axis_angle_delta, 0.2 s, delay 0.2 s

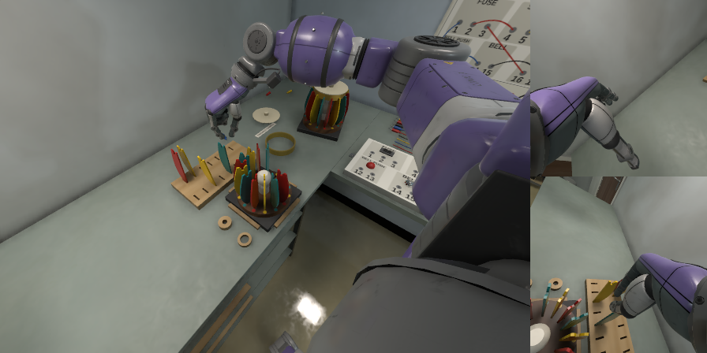R 512 -259 222, 1 2 -100, 40 91 2, 2, tips 15 34 124, 16 60 125, 7 42 71, -10 40 65. L 448 270 412, 0 0 -100, -100 0 0, 96, tips 15 12 123, 21 -106 124, 4 -106 125, -13 -107 122. Base. Head -41 49. Camera 113 -51 559, 49 -42 -76, -65 -76 0

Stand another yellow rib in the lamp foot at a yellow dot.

right position: 4.0 6.9 -0.8; rotation: -0.11 0.01 0.99 24.7; gripper: 0.2; thumb: 0.0 0.0 0.0; index: 0.0 0.0 0.0; middle: 0.0 0.1 0.3; ring: 0.0 0.0 0.1
left position: 0.0 0.0 0.0; rotation: -0.85 0.49 -0.18 0.1
base: 0.0 0.0 0.0
